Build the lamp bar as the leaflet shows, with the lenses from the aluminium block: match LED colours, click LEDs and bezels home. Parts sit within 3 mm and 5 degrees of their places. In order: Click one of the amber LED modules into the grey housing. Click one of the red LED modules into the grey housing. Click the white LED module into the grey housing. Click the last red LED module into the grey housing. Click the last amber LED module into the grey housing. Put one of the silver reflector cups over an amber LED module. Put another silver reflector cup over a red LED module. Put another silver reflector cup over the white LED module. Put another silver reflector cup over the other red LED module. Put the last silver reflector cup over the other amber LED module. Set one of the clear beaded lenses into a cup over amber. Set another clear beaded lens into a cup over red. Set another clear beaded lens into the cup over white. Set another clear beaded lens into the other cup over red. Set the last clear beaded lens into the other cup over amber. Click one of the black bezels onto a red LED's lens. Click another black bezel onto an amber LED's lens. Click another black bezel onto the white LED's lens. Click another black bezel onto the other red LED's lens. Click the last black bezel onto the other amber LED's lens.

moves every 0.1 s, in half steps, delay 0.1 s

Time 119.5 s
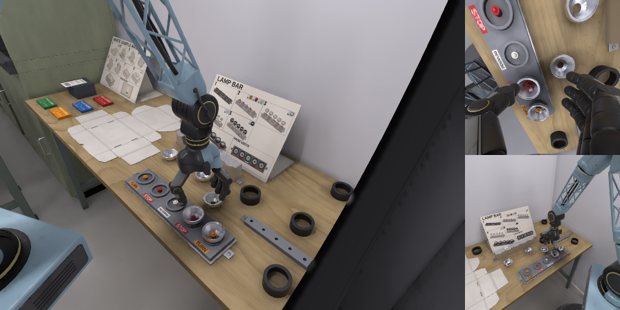C535 R482632395502600501593497536087t500444676i530553679m500554678r470553679e436465352

R513506521500536500500
R514506522500536500500
R514506522501538499500
R514508522501538499500
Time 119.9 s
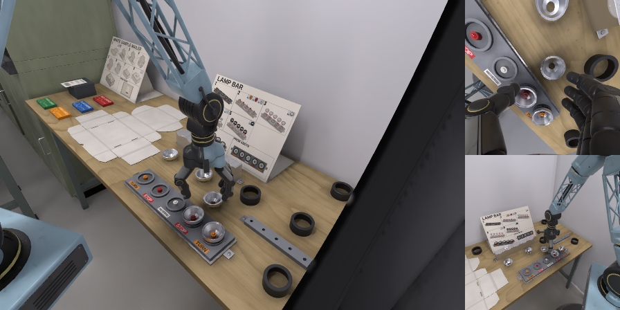C535 R484633399502600500599498514087t500444676i530553679m500554678r470553679e437467358

R513508521500538500500
R513514524500532500500
R515520525500520500500
R513528521499510499500
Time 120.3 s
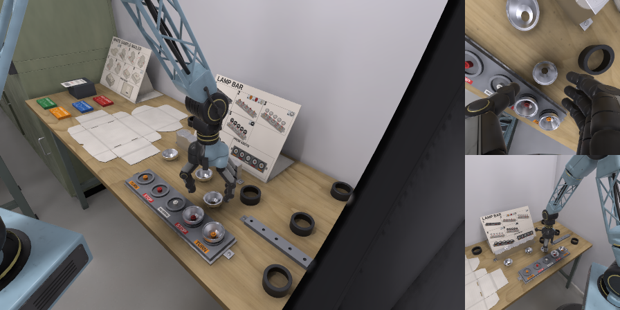C535 R487635404502600500599498489087t500444676i530553679m500554678r470553679e438470364

R509530514
R503524506
hold
R500504500
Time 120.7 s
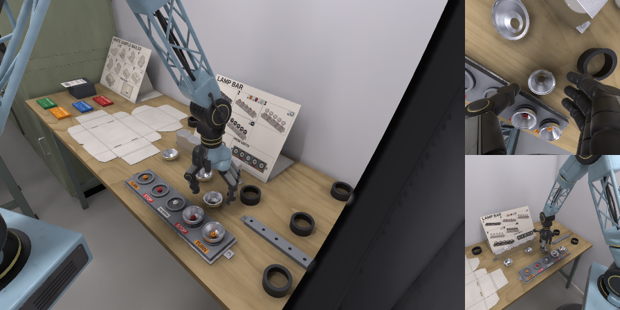C535 R489641406503600499599497487087t500444676i530553679m500554678r470553679e440473368

R500500500
hold
hold
hold
